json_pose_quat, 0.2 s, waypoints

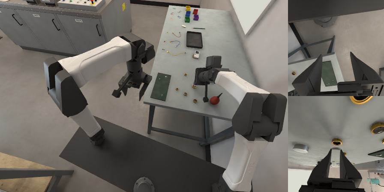R 593 -121 888, 60 20 -78, -32 95 1, 23. L 278 186 1020, -4 -2 -100, 3 100 -2, 75. Camera 19 25 1493, 50 20 -84, 36 -93 0
{"right": {"position": [0.593, -0.121, 0.888], "rotation": [0.330, -0.151, 0.930, 0.056], "gripper": 0.023}, "left": {"position": [0.278, 0.186, 1.020], "rotation": [0.018, -0.014, -1.000, 0.010], "gripper": 0.075}}

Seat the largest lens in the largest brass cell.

{"right": {"position": [0.592, -0.121, 0.876], "rotation": [0.329, -0.148, 0.931, 0.058], "gripper": 0.020}}
